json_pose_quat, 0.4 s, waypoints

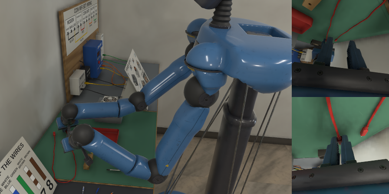R 692 -32 35, 37 -49 -79, 79 61 0, 11. L 561 200 118, 47 -51 -72, 74 67 0, 34. Base. Camera 174 993 805, 10 -88 -46, -99 -14 6
{"right": {"position": [0.692, -0.032, 0.035], "rotation": [0.292, 0.418, 0.848, -0.144], "gripper": 0.011}, "left": {"position": [0.561, 0.200, 0.118], "rotation": [0.341, 0.374, 0.849, -0.152], "gripper": 0.034}, "base": [0.000, 0.000, 0.000]}

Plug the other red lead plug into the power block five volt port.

{"right": {"position": [0.653, -0.128, 0.104], "rotation": [0.318, 0.321, 0.885, -0.114], "gripper": 0.000}, "left": {"position": [0.657, 0.093, 0.104], "rotation": [0.236, 0.416, 0.871, -0.114]}}
